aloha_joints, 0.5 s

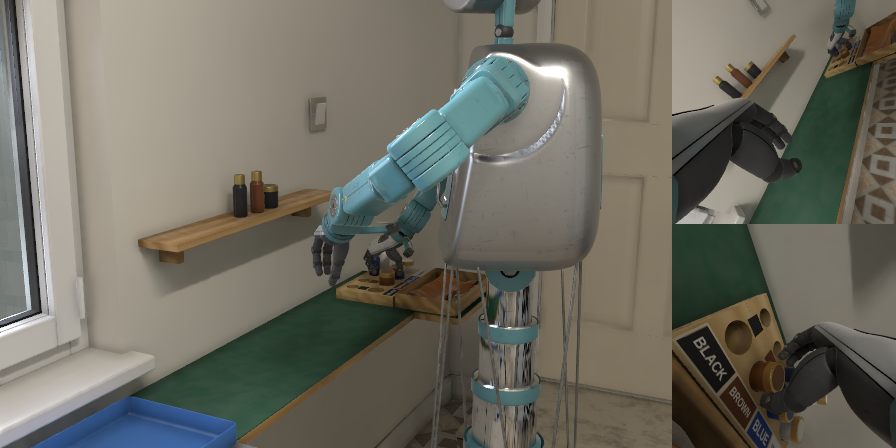R joints 37 63 -93 94 -5 -61 86, 347 -473 69, -8 -49 -87, 99 -16 0, 56, tips 15 11 124, 21 82 125, 4 82 125. L joints 50 76 -87 126 49 -15 9, 344 199 243, 15 -21 -97, -56 79 -26, 26, tips 15 -27 124, 21 -67 125, 4 -68 125. Torso joints 439. Base. Camera -33 1699 678, 23 -95 -21, -97 -23 -1
[0.867, 1.323, -1.514, 2.198, 0.851, -0.254, 0.166, 0.27, 0.015, -0.027, 0.124, 0.021, -0.067, 0.125, 0.004, -0.068, 0.125, 0.646, 1.092, -1.628, 1.644, -0.089, -1.067, 1.497, 0.58, 0.015, 0.011, 0.124, 0.021, 0.082, 0.125, 0.004, 0.082, 0.125, 0.439, 0.000, 0.000, 0.000]

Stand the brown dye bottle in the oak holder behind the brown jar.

[0.868, 1.322, -1.515, 2.198, 0.852, -0.254, 0.165, 0.27, 0.015, -0.026, 0.124, 0.021, -0.067, 0.125, 0.004, -0.067, 0.125, 0.701, 1.178, -1.565, 1.917, 0.022, -1.173, 1.414, 0.58, 0.016, 0.011, 0.124, 0.021, 0.082, 0.125, 0.004, 0.083, 0.125, 0.439, 0.000, 0.000, 0.000]
